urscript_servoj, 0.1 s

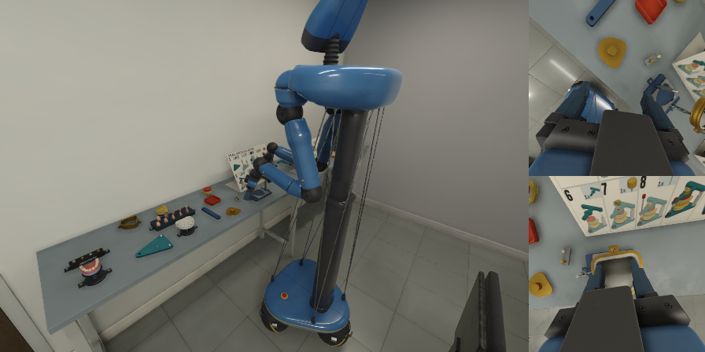R joints -29 1 111 -12 -89 25, 483 -42 1016, 43 1 -90, 4 -100 1, 48. L joints 2 -30 136 0 -81 35, 343 223 1015, 42 1 -91, 54 -81 24, 94. Torso joints 832. Base. Camera -467 978 1622, 61 -68 -41, -74 -67 1
servoj([-0.5094, 0.0172, 1.9372, -0.2017, -1.5595, 0.4281]) # right
rq_move(125) # right
servoj([0.0273, -0.5179, 2.3766, 0.0000, -1.4199, 0.6050]) # left
rq_move(0) # left
set_torso([0.832])
set_base([0.000, 0.000, 0.0000])

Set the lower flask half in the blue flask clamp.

servoj([-0.5700, 0.0451, 1.8411, -0.2262, -1.5117, 0.5349]) # right
rq_move(112) # right
servoj([0.0250, -0.5193, 2.3775, -0.0007, -1.4189, 0.6069]) # left
set_base([0.000, 0.000, -0.0001])
